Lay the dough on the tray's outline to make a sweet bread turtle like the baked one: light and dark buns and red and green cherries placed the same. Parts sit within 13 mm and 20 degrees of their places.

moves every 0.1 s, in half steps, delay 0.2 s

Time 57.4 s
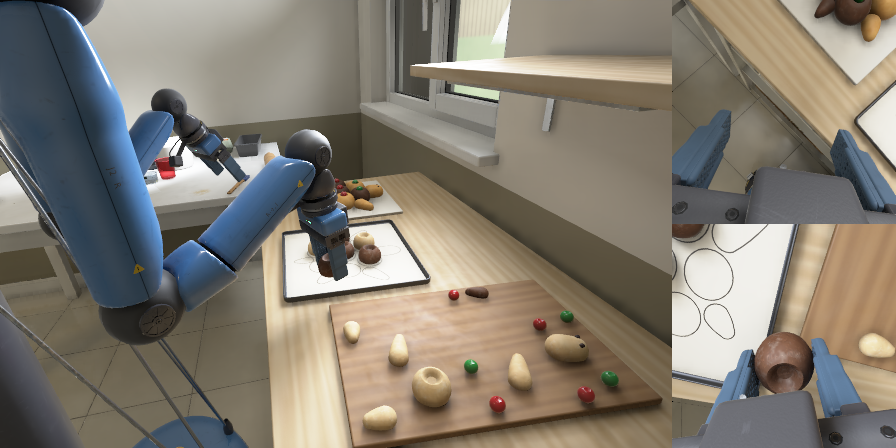C525 R494599405509599507557501418051e438573346 L426577494535585539575500434094e362573422

R476510600497470506500
R478512594495472506500
R484510570494480504500
R490506545496488504500
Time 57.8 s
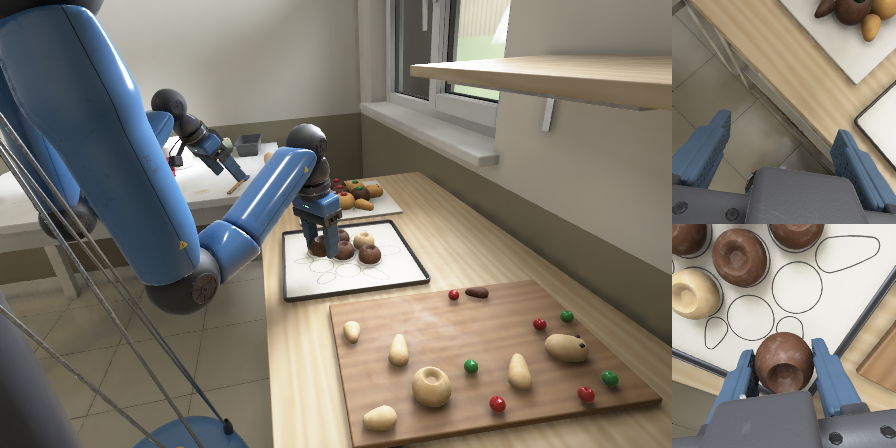C525 R488602429504600505576501435051e448571362 L426577494535585539575500434094e362573422

R496502520498494502500
R499498506
hold
hold
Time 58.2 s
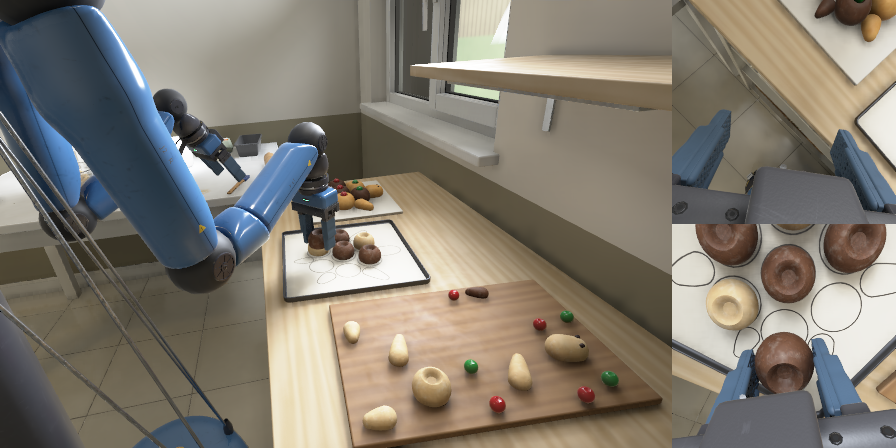C525 R487602435502600503580500439051e450570367 L426577494535585539575500434094e362573422

R500528500498500502500
R500554500494500504500
R500558498
R500546498498500502500
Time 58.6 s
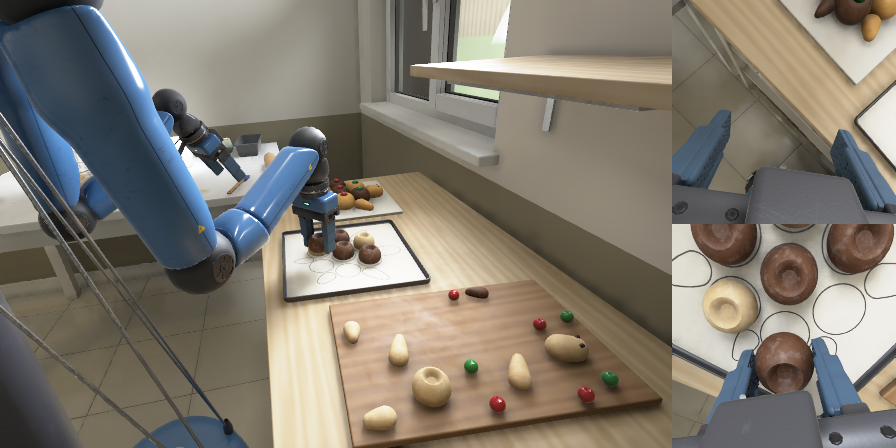C525 R487608435500600501580500439051e449570367 L426577494535585539575500434094e362573422

R500532498
R500516500500500500508
hold
R500500500
